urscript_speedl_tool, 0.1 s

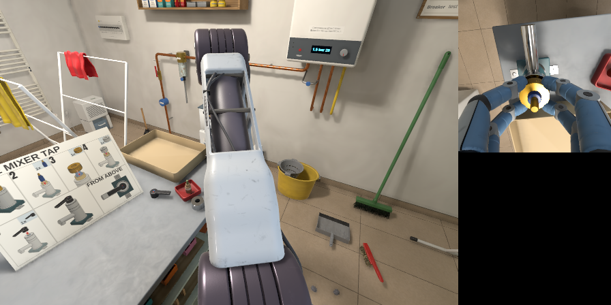R -58 521 796, 0 100 -1, -54 -1 -84, 18, tips 20 -17 146, 18 17 146, -18 17 146, -18 -18 146. Camera 643, 0 57 82, 100 0 0

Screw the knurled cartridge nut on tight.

speedl(in_tool([-0.001, 0.000, -0.004, -0.04, -0.03, 2.17]), a=5)
rq_move(251)
set_thumb([0.000, 0.000, 0.000])
set_index([0.000, 0.000, 0.000])
set_middle([0.000, 0.000, 0.000])
set_ring([0.000, 0.000, 0.000])
